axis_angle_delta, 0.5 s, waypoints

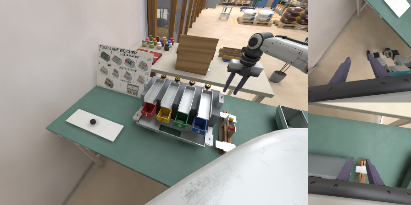R 396 -644 930, 0 1 -100, -76 -65 0, 42. L 320 335 1091, 0 0 -100, 1 -100 0, 61. Base. Head -27 46. Camera 142 -37 1361, 61 -32 -72, -46 -89 0

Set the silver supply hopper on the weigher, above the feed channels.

right position: -1.0 -2.9 -2.2; rotation: -0.02 -0.01 1.00 21.3
left position: 0.0 0.0 0.0
base: 0.0 0.0 0.0
